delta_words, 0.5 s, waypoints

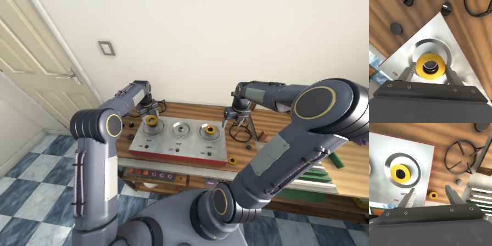R 258 520 439, 0 100 1, 99 0 14, 76. L -204 556 513, 0 100 0, 76 0 65, 75. Base. Head -18 49. Camera 1545, 0 75 66, 100 0 0

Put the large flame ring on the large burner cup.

R right 0 L right 2 down 13 near 5 ccw 1 close 10 B500500500 E501500
